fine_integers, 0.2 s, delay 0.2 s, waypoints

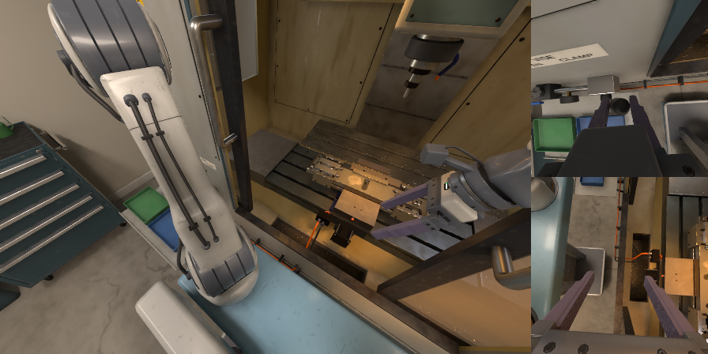R 534 -49 267, -3 41 -91, 100 -2 -4, 80. L 466 498 68, 35 17 -92, 0 -98 -18, 31. Camera 226 46 603, 56 40 -72, 57 -82 0
53352,-4899,26732,-20017,-19450,-3917,8000,46603,49778,6799,-29198,523,-5192,3117

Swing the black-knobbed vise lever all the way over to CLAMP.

53331,-4894,26745,-20016,-19450,-3915,8000,46296,49888,6690,-29383,386,-5217,5618
